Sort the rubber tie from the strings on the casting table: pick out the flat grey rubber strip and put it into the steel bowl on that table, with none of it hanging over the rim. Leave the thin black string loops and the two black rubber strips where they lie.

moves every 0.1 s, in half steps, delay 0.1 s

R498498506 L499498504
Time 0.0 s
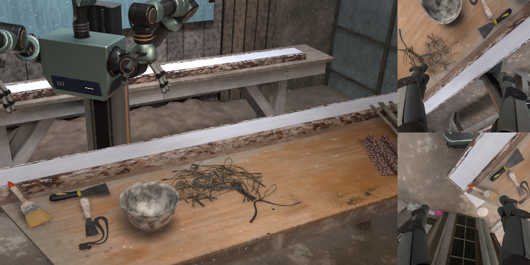C527 R338665615500600500595500468126t500425646i512574647m488574647e332631691 L459654636500600500405500532126t500575645i512426647m488426647e487604710

L499498502
L503498497499496502500
L508500488499492502500
L515504477501486504500
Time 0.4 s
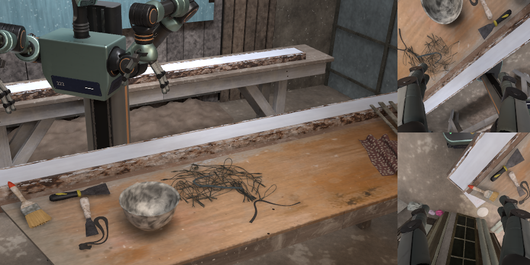C527 R338665615500600500595500468126t500425646i512574647m488574647e332632690 L459654635499600500405499530126t500575645i512426647m488426647e487604710

R499500504 L524508467502478507500
L533512460502472507500
L543518452504466507500
L555526449506460508500
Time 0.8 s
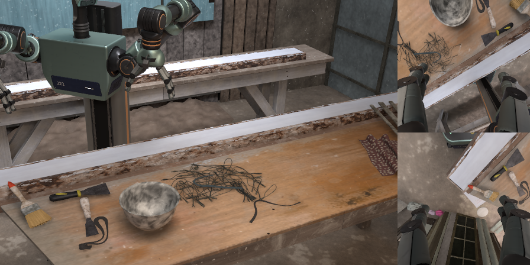C527 R338665615500600500595500468126t500425646i512574647m488574647e332633690 L465656627494600501401494515126t500575645i512426647m488426647e488607705

L566534446505454510500
L578544448506450508500
L589554453508444507500
L599562460511440505500
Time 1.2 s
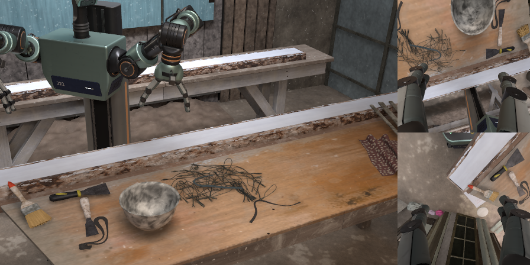C527 R338665615500600500595500468126t500425646i512574647m488574647e332633690 L482666615486599504404487475126t500575645i512426647m488426647e493618692

L606570473513438504500
L613576485515438500500
L619582500515436498500
L621582515516434496500
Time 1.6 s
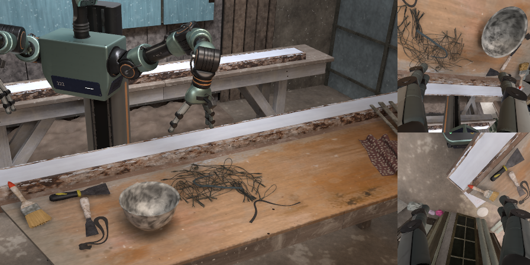C527 R338665614500600500595500468126t500425646i512574647m488574647e332633690 L502680610481598506421489439126t500575645i512426647m488426647e496627686

L619580529518436495500
L611574541517440492500
L604566551517444491500
L598560558515448490500
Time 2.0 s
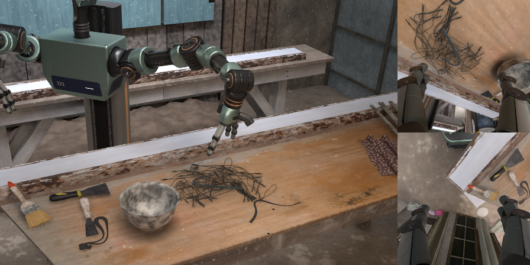C527 R338665614500600500595500468126t500425646i512574647m488574647e332633690 L526697616480598510456500410126t500575645i512426647m488426647e500639682

L583548558514454489500
L571540556514460489500
L554528549511470491500
L540520541509476492500
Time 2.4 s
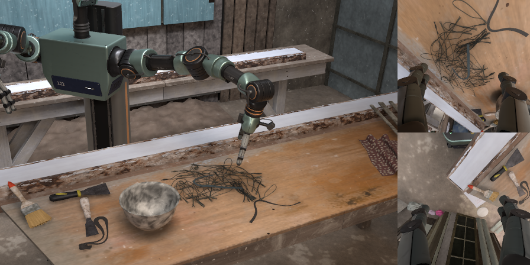C527 R338665615500600500595500468126t500425646i512574647m488574647e332633690 L544707628483597514487512402126t500575645i512426647m488426647e503648682

L524512530506484495500
L511504518
hold
hold
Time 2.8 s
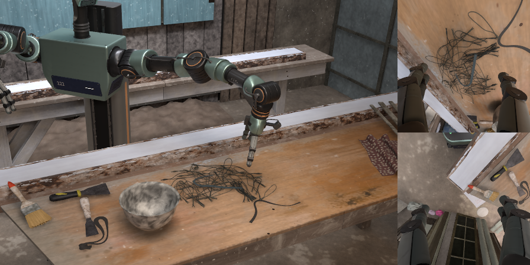C527 R338665615500600500595500468126t500425646i512574647m488574647e332633690 L549710632484597516497516401126t500575645i512426647m488426647e504652682

hold
L496498505
L494500505500500500500t500492500i500508500m500508500
L491502502501500502500t500488500i500512500m500512500
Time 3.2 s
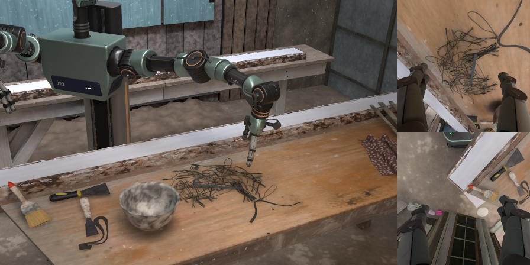C527 R338665615500600500595500468126t500425646i512574647m488574647e332633690 L549710632484597516497516401126t500575645i512426647m488426647e504652682

L486506498t500489500i500511500m500511500
L481508494501500502500t500491500i500511500m500511500
L475512493t500493500i500511500m500511500
L473516492501500504500t500494500i500511500m500511500
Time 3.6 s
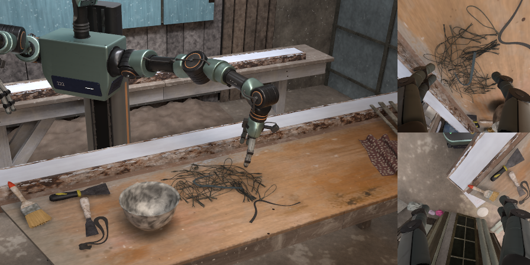C527 R338665614500600500595500468126t500425646i512574647m488574647e332633690 L546712631482597517497517401103t500561646i512441647m488441647e503652680

L471522492t500494500i500511500m500511500
L470526489499502504500t500494500i500511500m500511500
L468528488498502506500t500493500i500511500m500511500
L471528492498500506500t500492500i500511500m500511500
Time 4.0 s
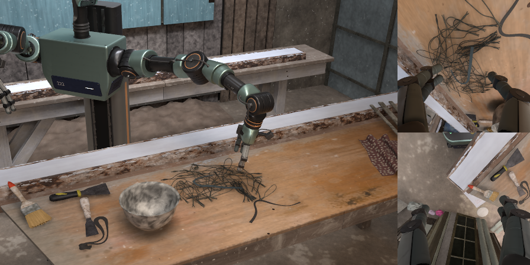C527 R338665615500600500595500468126t500425646i512574647m488574647e332633690 L541717628479596517495517402082t500554646i512454647m488454647e503652680

L477528493t500491500i500512500m500512500
L481528494498498501500t500491500i500512500m500512500
L484526497498498501500t500491500i500512500m500512500
L487522500497500503500t500491500i500513500m500513500
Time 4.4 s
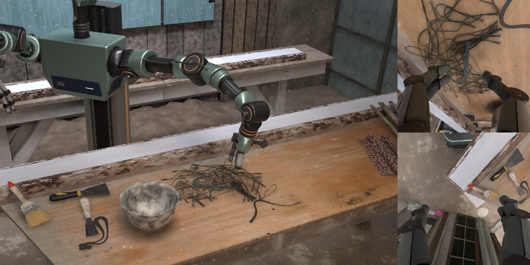C527 R338665615500600500595500468126t500425646i512574647m488574647e332633690 L537724625477596516496516401059t500543646i512468647m488468647e503654679

L491520502t500489500i500513500m500513500
L494516500498500501500t500488500i500508500m500508500
L495512503t500487499i500506499m500506499
L496508505498500501500t500487499i500504499m500504499
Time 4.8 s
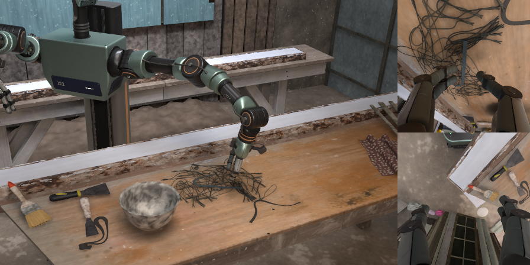C527 R338665615500600500595500468126t500425646i512574647m488574647e332633690 L535728625476596515495515401033t500531646i512481647m488481647e502655678

L498504506t500494499
Lt500489496i500511497m500511497
Lt500495500i500501500m500501500
L497496503t500497501
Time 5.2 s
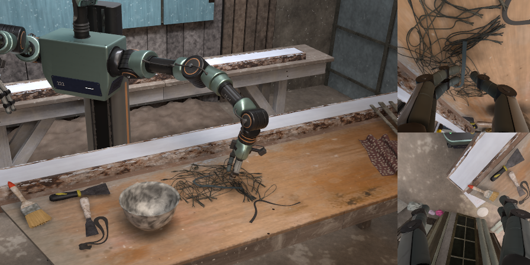C527 R338665615500600500595500468126t500425646i512574647m488574647e332633690 L535730625475596515495514401014t500519644i512487645m488487645e503656679

Lt500501501i500497501m500497501
Lt500491497i500507498m500507498
L494502507t500499501i500499501m500499501
L491514510500498500500t500501501
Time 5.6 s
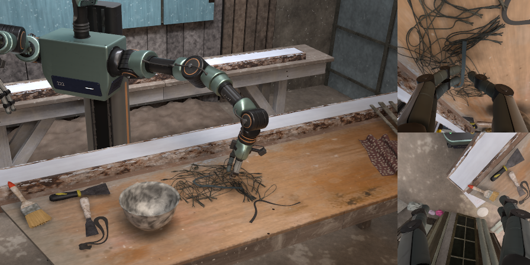C527 R338665615500600500595500468126t500425646i512574647m488574647e332633690 L535730625475596515495514401009t500514644i512488645m488488645e503656678

L486526513
L486534513
L486536511
L491534510500498500500i500499500m500499500
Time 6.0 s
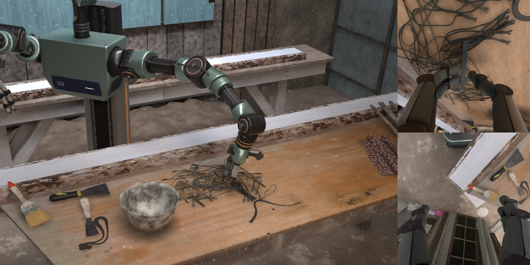C527 R338665615500600500595500468126t500425646i512574647m488574647e332633690 L533736626475596515496514401015t500517645i512485647m488485647e505657681

L493528508
L494524507
L494518505
L497514503
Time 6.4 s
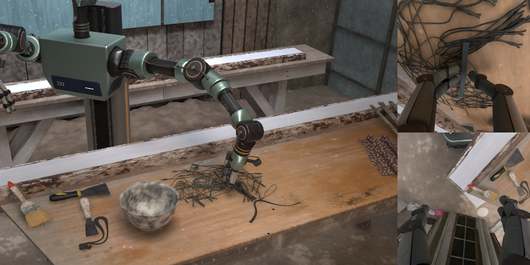C527 R338665615500600500595500468126t500425646i512574647m488574647e332633690 L532742627475596515497514401016t500517645i512484647m488484647e504658681

L499508504
hold
hold
Lt500498501i500504500m500504500
Lt500496501i500506500m500506500
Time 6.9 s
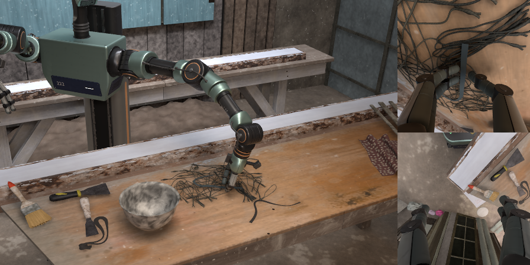C527 R338665615500600500595500468126t500425646i512574647m488574647e332633690 L532744627475596514497514401016t500517645i512484647m488484647e503659679

hold
Lt500495500i500506500m500506500
Lt500494500i500506500m500506500
Lt500494500i500506500m500506500
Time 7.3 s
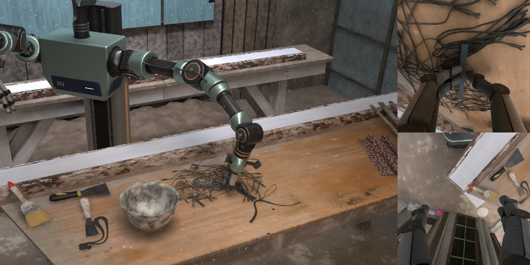C527 R338665615500600500595500468126t500425646i512574647m488574647e332633690 L532744626475596514497514401006t500513646i512490647m488490647e503659679

Lt500495500i500506500m500506500
Lt500494500i500506500m500506500
Lt500494499i500507499m500505499
Lt500497499i500504498m500503499
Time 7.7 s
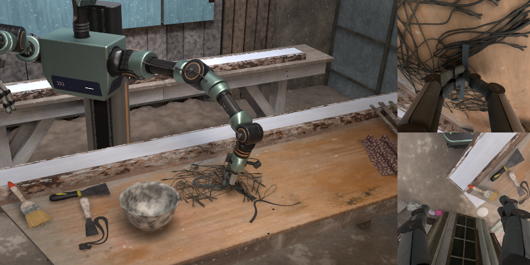C527 R338665615500600500595500468126t500425646i512574647m488574647e332633690 L532744627475596515497514401000t500506646i512494648m488496647e503659679

Lt500494497i500508497m500507497
Lt500491496i500509496m500509496
L497492503t500490495i500510496m500510496
L497482503m500509496
L497466503t500492496i500507497m500507496
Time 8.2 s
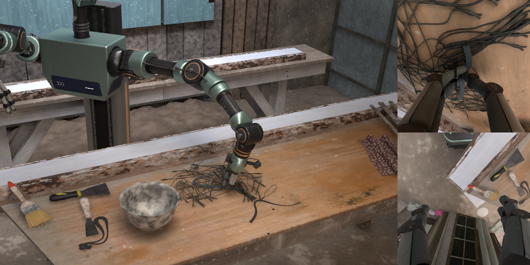C527 R338665615500600500595500468126t500425646i512574647m488574647e332633690 L532744627475596515497514401000t500504646i512498647m488498647e504659679

L496454505t500495498i500504499m500505498
L496446505t500494497i500505498m500506497
L498448506t500493497i500506497m500507497
L498464506i500507497
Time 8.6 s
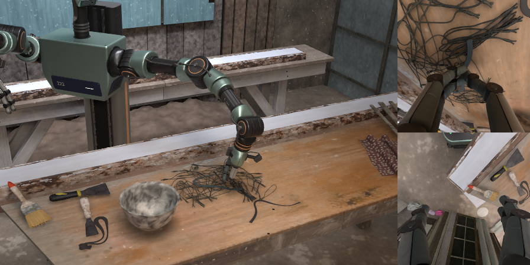C527 R338665615500600500595500468126t500425646i512574647m488574647e332633690 L532735627475596514497514401000t500504646i512498647m488497647e507657684

L496482505t500501500i500498500m500499500
hold
hold
Lm500500499
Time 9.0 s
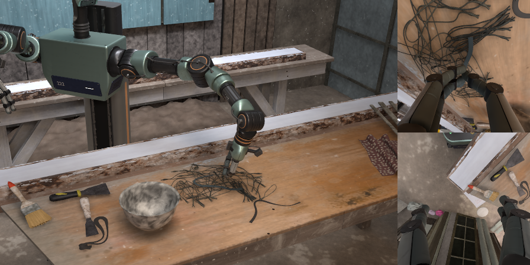C527 R338665615500600500595500468126t500425646i512574647m488574647e332633690 L532732627475596514497514401000t500505646i512496647m488496648e507657685

hold
Li500501499
Lt500499499
Lm500501499
hold
Lt500498499i500502499m500502499
hold
hold
Lt500498499
hold
Lm500502499
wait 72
R498494506e501488502 L498490506e499494498
R498484506e501478502 L498482506e499484498
R498472508e502472501 L496472505e499474498
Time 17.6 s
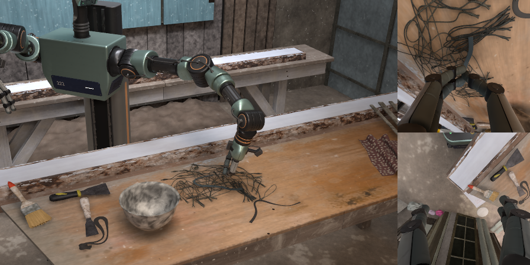C527 R338665615500600500595500468126t500425646i512574647m488574647e332632690 L532731627475596515497514401000t500505645i512496646m488496646e507657685

R498466506e501470498 L496464505e499466498
R498458506e501464498 L496454505e499458498
R498450506e498472491 L498446506e500454500
R498442506e496474491 L496438505e501454502
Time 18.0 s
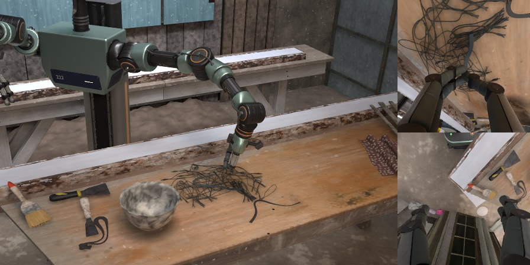C527 R338657615500600500595500468126t500425646i512574647m488574647e332624691 L532723627475596514497514401000t500505645i512496646m488496646e507650685

R498446506e498468493 L496442505e501454502
R498448506e501458498 L496446505e498452499
R498454506e501458498 L498452506e499454498
R498450506e500454500 L498448506e499452498
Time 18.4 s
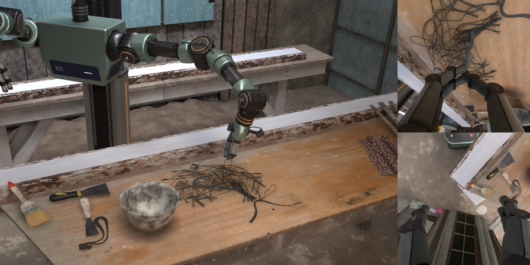C527 R338646615500600500595500468126t500425646i512574647m488574647e331617689 L532712627475596514497514401000t500505645i512496646m488496646e508640686

R498452506e500456500 L496448505e499452498
R498450506e500454500 L496448505e499452498
R498452506e501456498 L496448505e499452498
R498452506e501456498 L498450506e499452498
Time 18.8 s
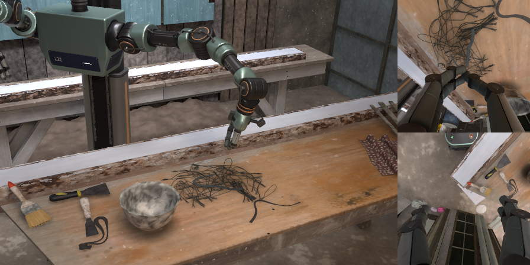C527 R338636615500600500595500468126t500425646i512574647m488574647e331607689 L532702627475596514497514401000t500505645i512496646m488496646e508630686

R498452506e501456498 L496450505e499452498
R498452506e501456498 L496450505e499452498
R498450506e500454500 L496446505e499452498
R498450506e500456500 L498448506e499452498
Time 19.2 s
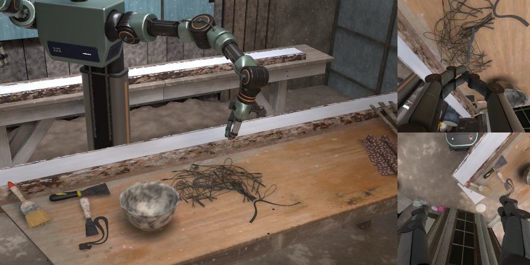C527 R338626615500600500595500468126t500425646i512574647m488574647e331597689 L532692626475596514497514401000t500505645i512496646m488496646e507620686

R498450506e500456500 L498448508e499454498
R498452506e501456498 L496450505e499452498
R498450506e500454500 L496448505e499452498
R498454506e501458498 L496452507e499454498
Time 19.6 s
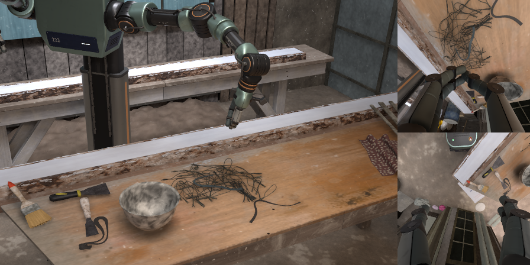C527 R338616615500600500595500468126t500425646i512574647m488574647e331587689 L532682626475596514497514401000t500505645i512496646m488496646e507610686

R498452506e500456500 L496448505e499452498
R498452508e500456500 L496448505e499452498
R498454508e501456498 L498450506e497452495
R498460508e501450502 L498458508e497454495
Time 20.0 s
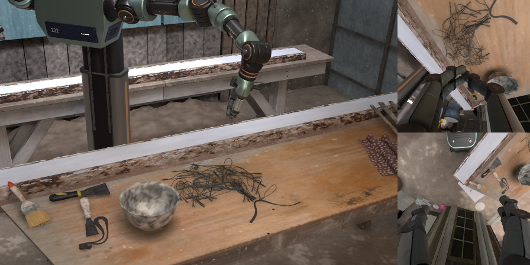C527 R338606615500600500595500468126t500425646i512574647m488574647e331577689 L532672626475596514497514401000t500505645i512496646m488496646e507600686

R498472506e504448507 L496468507e496462493
R498480506e503464505 L496476505e497474495
hold
hold
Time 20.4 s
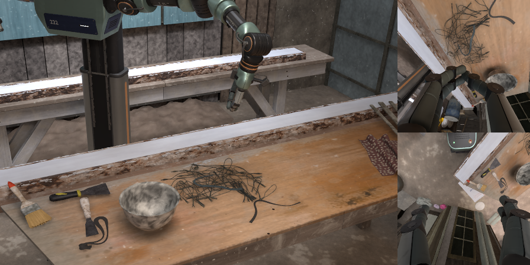C527 R338600615500600500595500468126t500425646i512574647m488574647e332566691 L532667627475596514497514401000t500505645i512496646m488496646e507592685

R498498508
hold
hold
hold
L497498510500498500500
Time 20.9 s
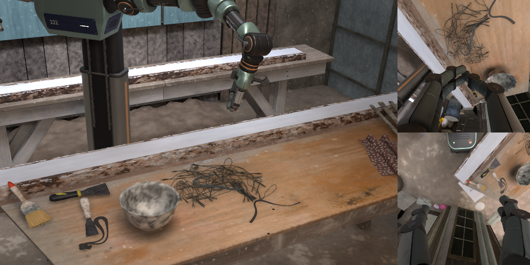C527 R338600614500600500595500468126t500425646i512574647m488574647e332566691 L532667626475596514497514401000t500505645i512496646m488496646e507592685

L497508516502496499500
L499522525507494496500
L500538535512490493500
L499554546515488492500
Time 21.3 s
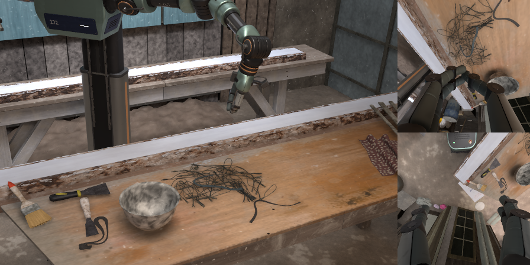C527 R338600615500600500595500468126t500425646i512574647m488574647e332566691 L533672630476595518502519402000t500505645i512496646m488496646e508595687

L496570555518486489500
L492578556519484485500e514546525
L485586558518484482500e511554526
L477588551516484482500e511560533
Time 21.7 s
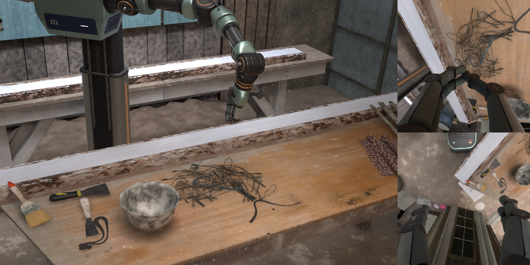C527 R338600615500600500595500468126t500425646i512574647m488574647e332566691 L532686639482594527513530405000t500505645i512496646m488496646e510602691

L468588545513486479500e506566531
L461590534509486478500
L454582522503488476500
L445578509497488476500
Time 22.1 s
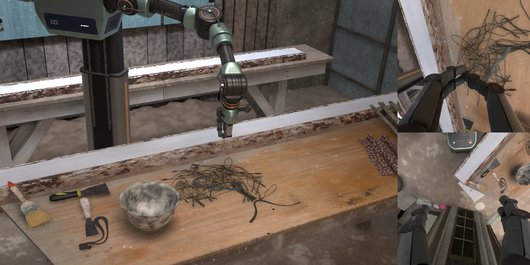C527 R338600615500600500595500468126t500425646i512574647m488574647e332566691 L525708647494594534529534411000t500505645i512496646m488496646e511619698

L442568498490488478500
L439560488487488480500
L441548481484488483500
L444536477484490485500
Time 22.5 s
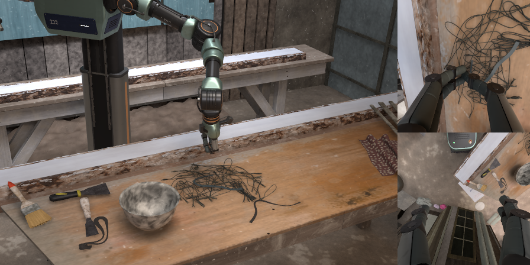C527 R338600615500600500595500468126t500425646i512574647m488574647e332566691 L515720645504596528539524411000t500505645i512496646m488496646e510629702

L450526477484492489500
L460516480488492492500
L471508485489494495500
L483502493
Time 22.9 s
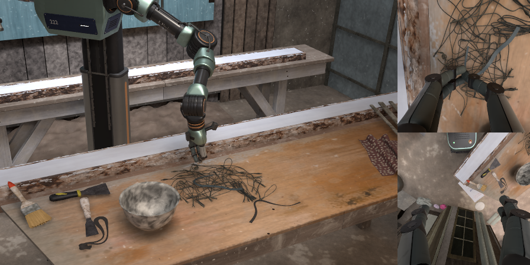C527 R338600615500600500595500468126t500425646i512574647m488574647e332566691 L506726640510598518546512412000t500505645i512496646m488496646e506639704

L494500500496500499500
L498498501
hold
hold
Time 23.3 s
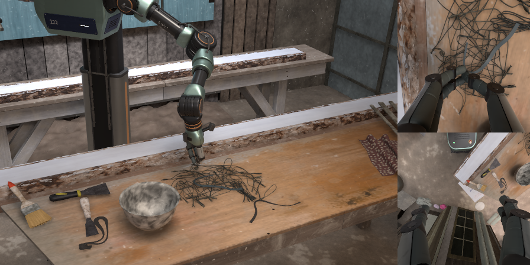C527 R338600615500600500595500468126t500425646i512574647m488574647e332566691 L504726639511598516547509412000t500505645i512496646m488496646e505640704

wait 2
L498496506
L498494506
hold
L499494504
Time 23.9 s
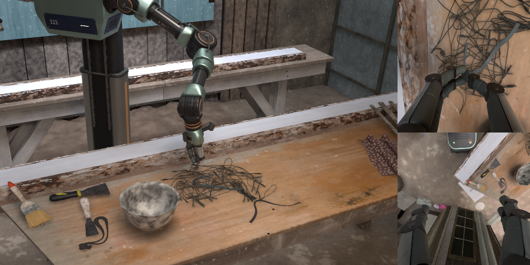C527 R338600615500600500595500468126t500425646i512574647m488574647e332566691 L504726639511598516547509412000t500505645i512496646m488496646e505639704

hold
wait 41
L501500504
L504514507t500499500i500500499m500501500
L509532513t500505500i500495500m500495500
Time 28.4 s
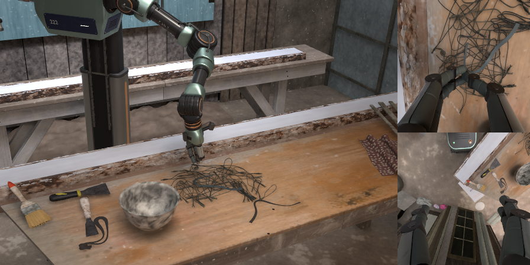C527 R338600615500600500595500468126t500425646i512574647m488574647e332566691 L504726639511598516547509412000t500505645i512496646m488496646e506639704

L510544515t500511500i500489500m500490500
L510546515t500512501i500489501m500489500
L509544513
L505540510
